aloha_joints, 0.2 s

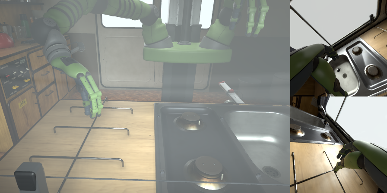R joints 33 65 31 45 4 48 -79, 847 -397 888, 17 18 -97, 68 69 24, 33, tips 17 44 146, 23 92 144, 6 92 144. L joints -34 38 -15 83 -37 36 43, 729 29 1098, 0 0 -100, -100 0 0, 118, tips 15 27 141, 23 -110 144, 6 -110 144. Torso joints 479. Camera 1331 -225 1146, -91 -2 -40, -3 100 2
[-0.601, 0.667, -0.270, 1.455, -0.638, 0.631, 0.756, 1.00, 0.015, 0.027, 0.141, 0.023, -0.110, 0.144, 0.006, -0.110, 0.144, 0.579, 1.142, 0.542, 0.791, 0.065, 0.840, -1.380, 0.28, 0.017, 0.044, 0.146, 0.023, 0.092, 0.144, 0.006, 0.092, 0.144, 0.479]

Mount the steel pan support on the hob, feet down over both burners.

[-0.601, 0.668, -0.269, 1.453, -0.637, 0.632, 0.756, 1.00, 0.015, 0.027, 0.141, 0.023, -0.110, 0.144, 0.006, -0.110, 0.144, 0.578, 1.145, 0.541, 0.786, 0.065, 0.839, -1.380, 0.28, 0.017, 0.044, 0.146, 0.023, 0.092, 0.144, 0.006, 0.092, 0.144, 0.479]
